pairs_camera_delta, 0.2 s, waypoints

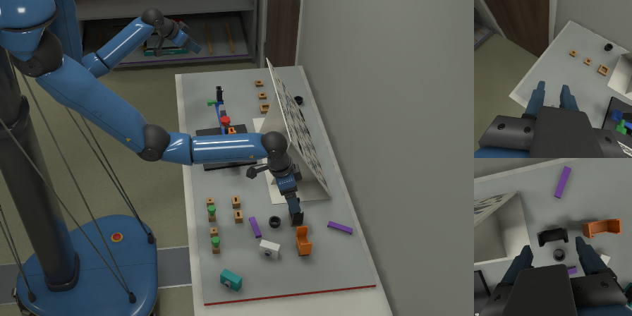R 161 115 1642, 29 66 69, 13 69 -71, 81. L -153 -403 2031, 56 24 79, 53 63 -56, 31. Base. Camera 1348, 0 -72 -70

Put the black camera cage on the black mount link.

R: position x=+0 y=-1 z=+0 rotation rx=-0.5 ry=+0.2 rz=+0.4 | L: position x=+0 y=+0 z=+0 rotation rx=-2.9 ry=+0.7 rz=-2.2 | base forward=+0 left=+0 turn_left=+0.0
